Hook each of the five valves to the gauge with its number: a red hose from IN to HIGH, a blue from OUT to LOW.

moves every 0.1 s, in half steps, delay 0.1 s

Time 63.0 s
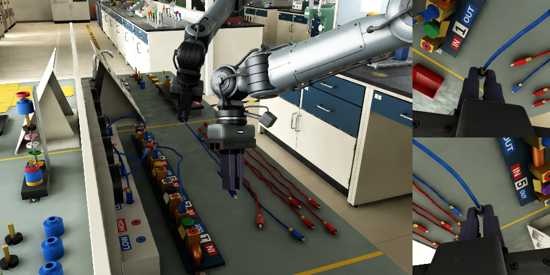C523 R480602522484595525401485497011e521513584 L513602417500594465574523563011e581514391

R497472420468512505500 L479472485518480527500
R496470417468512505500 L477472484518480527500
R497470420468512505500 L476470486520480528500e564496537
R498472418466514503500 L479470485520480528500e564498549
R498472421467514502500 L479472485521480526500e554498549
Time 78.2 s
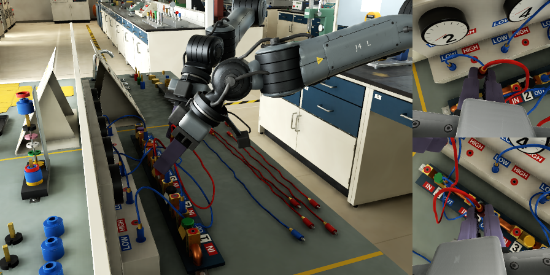C523 R482585438469579448411494545011e532523550 L476585406437577500511510599011e598518416

R500526444479508503500 L450526485514486515500
R504546466487506501500 L469544489510490510500
R505558486493504500500 L484558491505494506500
R506560499 L496562495
R508556506 L499558497
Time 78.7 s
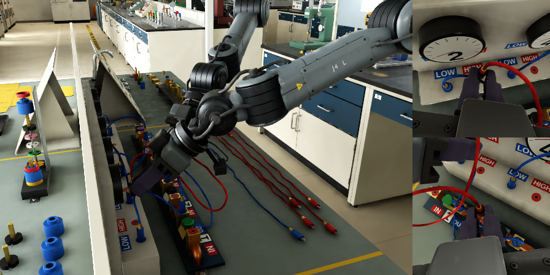C523 R482596427464571439414500551011e532523539 L466596402429570501501500600011e587521418

R507542505 L501544498
R505528503 L501528498
hold
L500502500
R500500500
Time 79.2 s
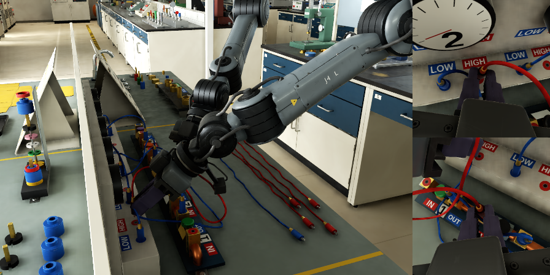C523 R483604428464571439414500551011e532523536 L466605402429571501501500600011e582522418

hold
hold
hold
hold
hold
